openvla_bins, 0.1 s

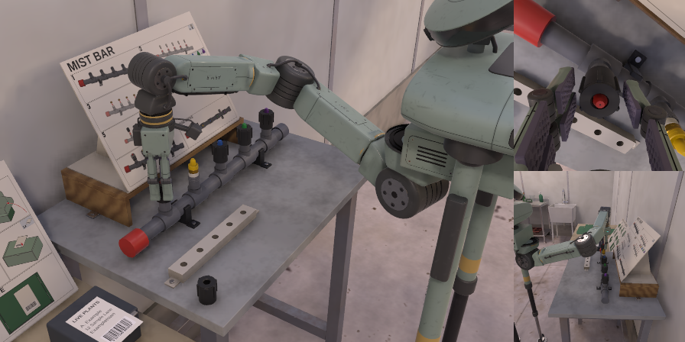R -194 28 1235, 0 85 52, 0 -52 85, 46. Base. Camera 798, 0 -85 -53

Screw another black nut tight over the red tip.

128 128 128 128 128 128 64 128 128 128
